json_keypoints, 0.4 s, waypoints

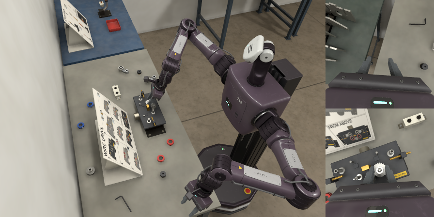R 490 -292 91, 44 -12 -89, -27 -96 0, 31. L 526 356 122, 43 8 -90, 19 -98 0, 50. Base. Camera 744 665 1224, -21 -60 -77, -94 33 0
{"right": {"points": [437.3, -277.4, 197.9, 497.2, -267.5, 91.2, 483.5, -316.8, 91.2]}, "left": {"points": [474.2, 346.4, 229.6, 533.0, 322.1, 122.1, 519.6, 390.7, 121.9]}, "base": [0.0, 0.0, 0.000]}

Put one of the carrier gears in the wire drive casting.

{"right": {"points": [437.2, -276.8, 202.1, 497.1, -267.9, 95.6, 483.9, -315.3, 95.6]}, "left": {"points": [474.3, 346.3, 229.7, 533.1, 322.0, 122.2, 519.7, 390.7, 122.0]}, "base": [0.1, -0.1, 0.000]}
